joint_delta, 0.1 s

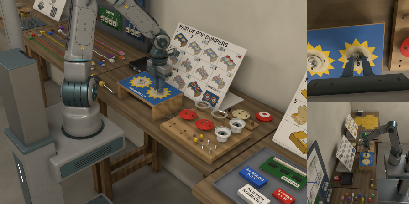R joints -43 16 -57 130 20 43 -27, 410 -50 74, 0 0 -100, -1 -100 0, 20. Torso joints 511. Base. Camera -474 -1010 821, 56 63 -53, 75 -66 1

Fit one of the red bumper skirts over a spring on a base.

R486482485491475517519500 B500500500
